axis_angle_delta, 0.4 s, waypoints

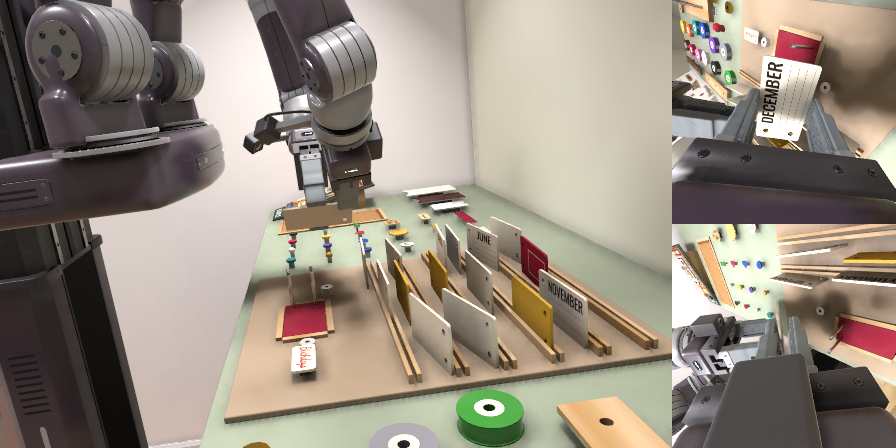R 333 -131 162, 2 68 -73, 5 -73 -68, 14. L 292 -77 134, -2 -71 -71, 0 71 -71, 55. Base. Camera 275 -832 292, 5 97 -23, 99 -9 -12

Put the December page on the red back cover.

right position: 3.2 -6.3 -1.4; rotation: -0.50 -0.53 0.69 27.6
left position: -1.1 -2.6 -0.5; rotation: 0.48 0.70 0.53 26.7; gripper: 5.1
base: 0.0 0.0 0.0
